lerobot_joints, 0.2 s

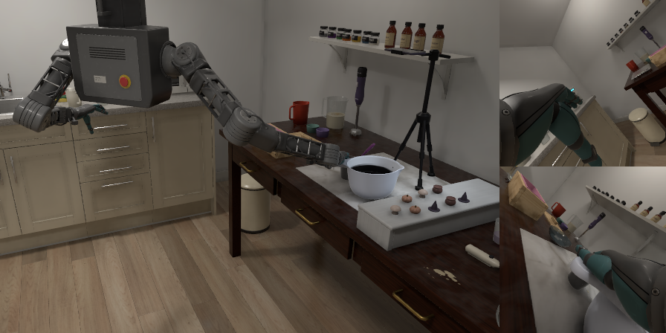R joints 140 135 -140 68 131 -35 -97, 297 -771 901, 39 -20 -90, 92 2 40, 0, tips 66 97 78, 23 80 105, 5 84 111, -13 79 106. L joints -62 -6 36 136 111 -38 -94, 255 367 1000, 64 -6 -77, -75 18 -64, 96, tips 15 12 123, 21 -106 124, 4 -106 125, -13 -107 122. Torso joints 556. Base. Camera -1321 -977 1576, 87 32 -38, 35 -94 1
{"right_j1.pos": 139.6, "right_j2.pos": 134.6, "right_j3.pos": -140.2, "right_j4.pos": 67.9, "right_j5.pos": 130.6, "right_j6.pos": -34.6, "right_j7.pos": -96.7, "right_grip.pos": 0, "right_thumb_x.pos": 65.9, "right_thumb_y.pos": 96.7, "right_thumb_z.pos": 77.5, "right_index_x.pos": 23.0, "right_index_y.pos": 80.1, "right_index_z.pos": 105.1, "right_middle_x.pos": 4.7, "right_middle_y.pos": 84.1, "right_middle_z.pos": 111.1, "right_ring_x.pos": -13.2, "right_ring_y.pos": 78.5, "right_ring_z.pos": 105.5, "left_j1.pos": -61.7, "left_j2.pos": -6.4, "left_j3.pos": 36.2, "left_j4.pos": 135.7, "left_j5.pos": 110.9, "left_j6.pos": -38.4, "left_j7.pos": -94.0, "left_grip.pos": 100, "left_thumb_x.pos": 15.0, "left_thumb_y.pos": 12.0, "left_thumb_z.pos": 123.1, "left_index_x.pos": 21.1, "left_index_y.pos": -105.7, "left_index_z.pos": 124.2, "left_middle_x.pos": 4.0, "left_middle_y.pos": -106.2, "left_middle_z.pos": 125.3, "left_ring_x.pos": -12.6, "left_ring_y.pos": -106.9, "left_ring_z.pos": 121.5, "t1.pos": 555.7, "forward.pos": 0.0, "left.pos": 0.0, "turn_left.pos": 0.0}

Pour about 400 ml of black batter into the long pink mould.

{"right_j1.pos": 139.8, "right_j2.pos": 135.0, "right_j3.pos": -140.2, "right_j4.pos": 67.3, "right_j5.pos": 130.4, "right_j6.pos": -34.8, "right_j7.pos": -97.6, "right_grip.pos": 0, "right_thumb_x.pos": 65.3, "right_thumb_y.pos": 94.0, "right_thumb_z.pos": 80.7, "right_index_x.pos": 23.0, "right_index_y.pos": 80.0, "right_index_z.pos": 105.0, "right_middle_x.pos": 4.6, "right_middle_y.pos": 83.6, "right_middle_z.pos": 110.6, "right_ring_x.pos": -13.2, "right_ring_y.pos": 78.4, "right_ring_z.pos": 105.5, "left_j1.pos": -61.8, "left_j2.pos": -6.5, "left_j3.pos": 36.3, "left_j4.pos": 135.9, "left_j5.pos": 111.0, "left_j6.pos": -38.4, "left_j7.pos": -94.0, "left_grip.pos": 100, "left_thumb_x.pos": 15.0, "left_thumb_y.pos": 12.0, "left_thumb_z.pos": 123.1, "left_index_x.pos": 21.1, "left_index_y.pos": -105.6, "left_index_z.pos": 124.2, "left_middle_x.pos": 4.0, "left_middle_y.pos": -106.2, "left_middle_z.pos": 125.3, "left_ring_x.pos": -12.6, "left_ring_y.pos": -106.9, "left_ring_z.pos": 121.5, "t1.pos": 555.2, "forward.pos": 0.0, "left.pos": 0.0, "turn_left.pos": 0.0}
